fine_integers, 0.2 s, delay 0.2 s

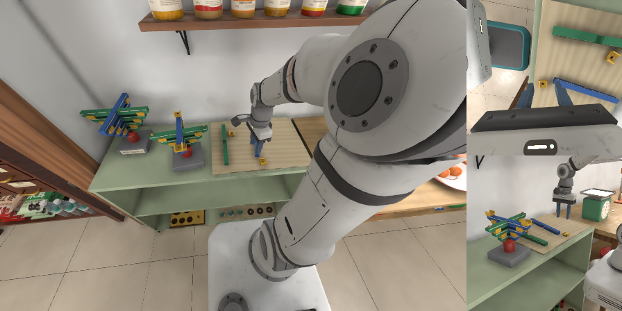R 410 6 141, 1 0 -100, 97 24 1, 42. Base. Camera -2 142 610, 62 -7 -78, -11 -99 0
40978,615,14053,19345,24640,118,4206,0,0,0

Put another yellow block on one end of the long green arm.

41454,-4171,7657,21027,23241,100,4206,4,1,1
